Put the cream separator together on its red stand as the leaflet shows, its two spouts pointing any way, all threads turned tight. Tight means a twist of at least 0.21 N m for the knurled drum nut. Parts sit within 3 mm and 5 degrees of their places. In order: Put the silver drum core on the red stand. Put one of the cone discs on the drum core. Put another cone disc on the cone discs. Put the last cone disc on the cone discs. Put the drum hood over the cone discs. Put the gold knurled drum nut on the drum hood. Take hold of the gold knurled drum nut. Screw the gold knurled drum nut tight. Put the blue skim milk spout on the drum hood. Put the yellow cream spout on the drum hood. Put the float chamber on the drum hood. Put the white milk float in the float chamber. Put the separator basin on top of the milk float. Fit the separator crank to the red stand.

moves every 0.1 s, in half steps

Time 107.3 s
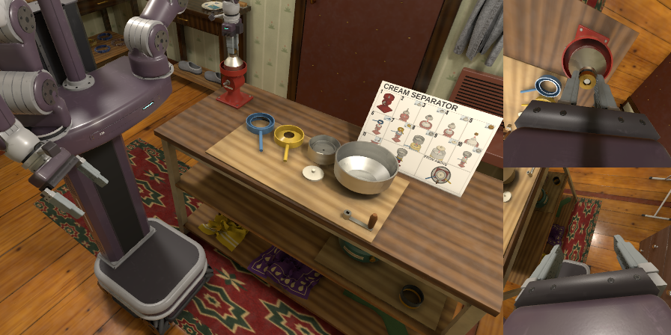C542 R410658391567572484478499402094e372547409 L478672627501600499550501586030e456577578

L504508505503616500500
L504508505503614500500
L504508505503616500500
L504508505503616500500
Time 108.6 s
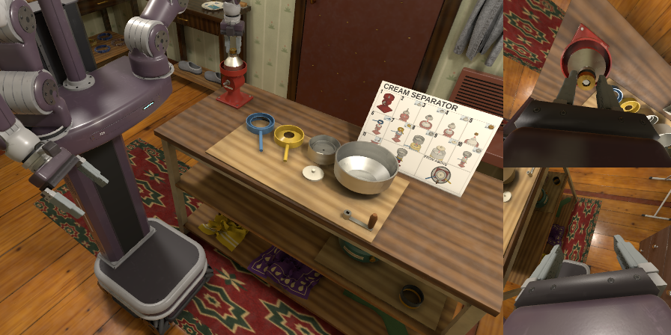C542 R410658391567572484478499402094e372547409 L479673627500600500598500480038e457577578

L503502503499476498500
L503502503499432498500
L503504503500398500500
L503504503500388500500
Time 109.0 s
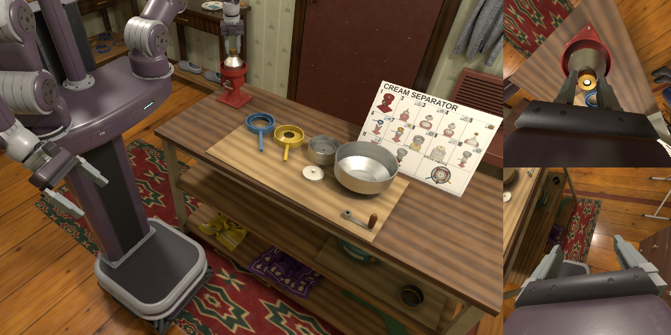C542 R410658391567572484478499402094e372547408 L478672627500600500597500522038e456577578

L504504505499388498500
L504502505497386500500
L503502503498386501500
L503502503498386501500
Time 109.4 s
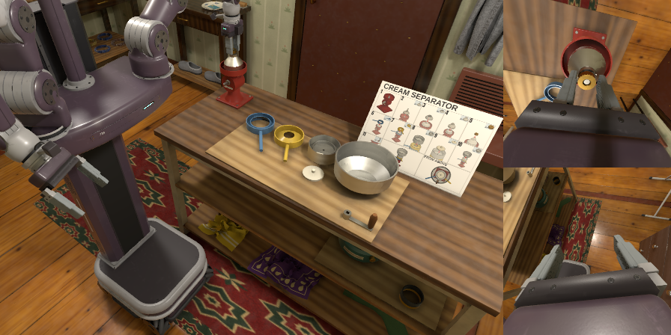C542 R410658391567572484478499402094e372547408 L478672627500600500549500587038e456577578

L503504503499388498500
L503504503499386498500
L503504503497386500500
L503504503497386500500
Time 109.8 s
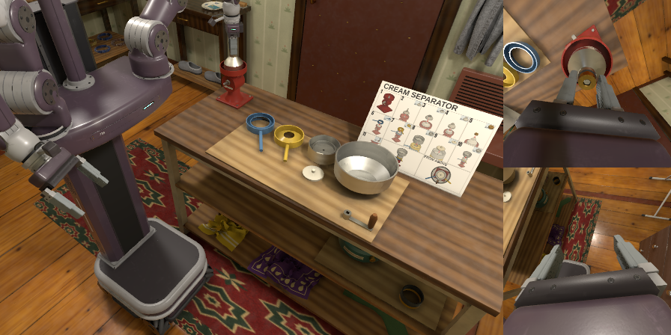C542 R410658391567572484478499402094e372547408 L478672627500600500470500595038e456577578

L503504503500386500500
L504502505500388500500
L504502502499388498500
L503504503499388498500
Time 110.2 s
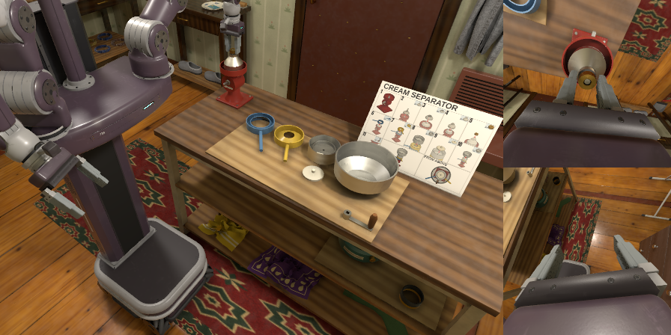C542 R410658391567572484478499402094e372547408 L478672627500600500409500542038e457577578

L503504503497386500500
L503504503497386500500
L504504505499386498500
L504502505500386500500
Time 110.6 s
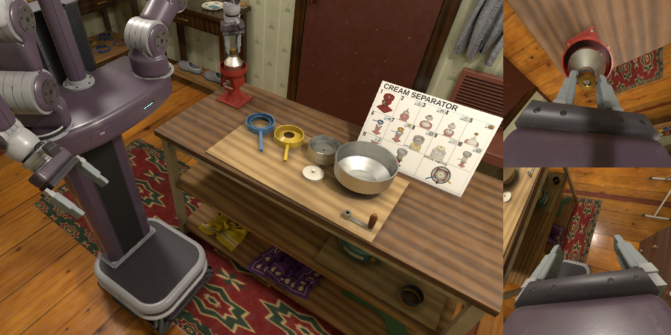C542 R410658391567572484478499402094e372547408 L478672627500600500408499461038e457577578

L503502503500388500500
L503504503499386498500
L503504503499386498500
L503504503499386498500
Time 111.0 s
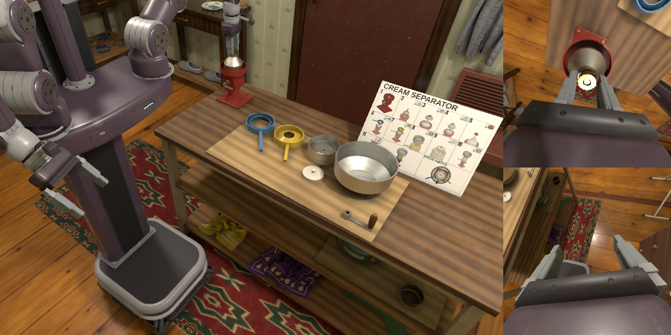C542 R410658391567572484478499402094e372547408 L478672627500600499467499406038e456577578

L503504503500388500500
L503504503500388500500
L504502505499386498500
L504502505499386498500
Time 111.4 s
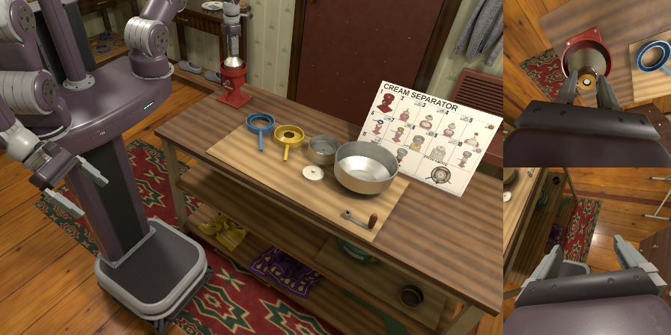C542 R410658391567572484478499402094e372547408 L478672627500600500547500412038e456577578

L504502505499412498500
L503504503500456500500
L503504503
hold
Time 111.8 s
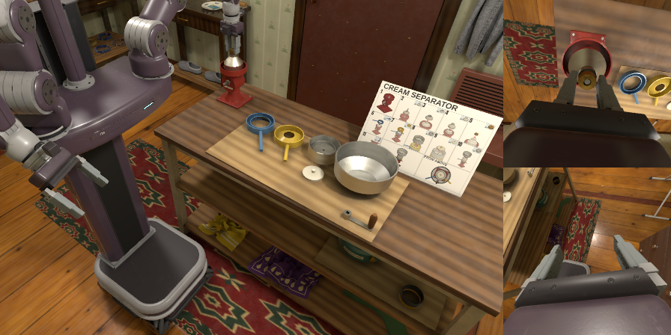C542 R410658391567572484478499402094e372547408 L478672627501600500578500437038e456577578

L504502505500500500462
hold
L503504503
hold
